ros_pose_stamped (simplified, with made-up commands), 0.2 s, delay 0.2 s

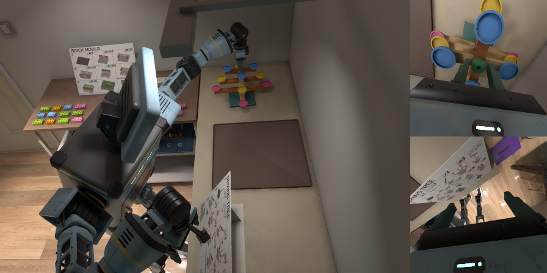R 431 -199 403, 0 0 -100, 0 -100 0, 110. L 231 831 237, -2 1 -100, -42 91 2, 39. Base. Camera 727 -471 1274, -35 56 -75, 91 39 -12
right_pose: {position: {x: 0.4310, y: -0.1986, z: 0.4029}, orientation: {x: -1.000, y: 0.000, z: -0.001, w: 0.000}}
right_gripper: {position: 0.1100}
left_pose: {position: {x: 0.2313, y: 0.8310, z: 0.2367}, orientation: {x: 0.217, y: -0.976, z: -0.007, w: 0.008}}
left_gripper: {position: 0.0394}
base: {forward: 0.0000, left: 0.0000, turn_left: 0.000}

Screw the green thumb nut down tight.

right_pose: {position: {x: 0.4309, y: -0.1988, z: 0.4031}, orientation: {x: -1.000, y: 0.000, z: -0.001, w: 0.000}}
left_pose: {position: {x: 0.2311, y: 0.8308, z: 0.2365}, orientation: {x: 0.230, y: -0.973, z: -0.006, w: 0.009}}
left_gripper: {position: 0.0224}
